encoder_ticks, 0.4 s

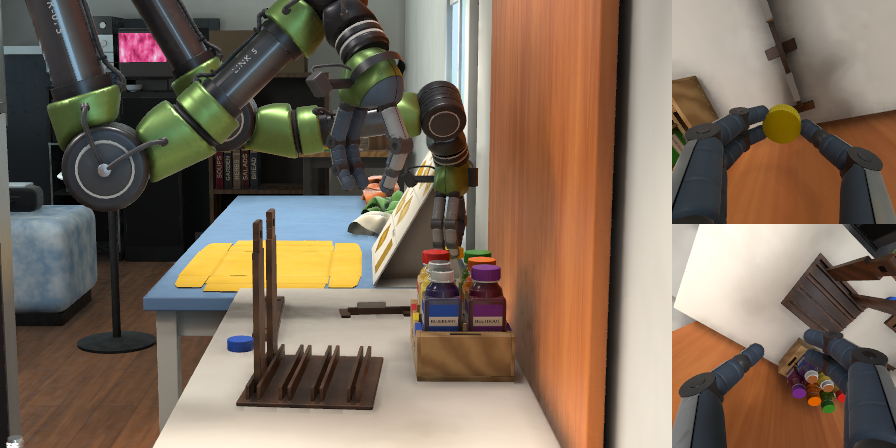R joints -9 8 126 -35 -107 -140, 488 -220 283, 0 0 -100, -64 77 0, 41, tips 0 -30 145, 12 28 147, -12 29 146. L joints 0 22 76 -32 -84 -111, 628 271 114, 0 -9 -100, 35 93 -9, 30, tips 0 23 144, 12 -24 146, -12 -24 146. Torso joints 723. Base. Camera 475 -1487 425, -2 99 -15, 100 2 0
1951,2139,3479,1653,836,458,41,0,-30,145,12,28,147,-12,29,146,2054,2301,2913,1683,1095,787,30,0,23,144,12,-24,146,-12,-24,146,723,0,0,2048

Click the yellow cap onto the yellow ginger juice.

1951,2138,3479,1653,836,458,41,0,-29,145,12,28,147,-12,28,146,1866,2288,3042,1617,972,782,15,0,3,137,12,-7,141,-12,-7,141,723,0,0,2048
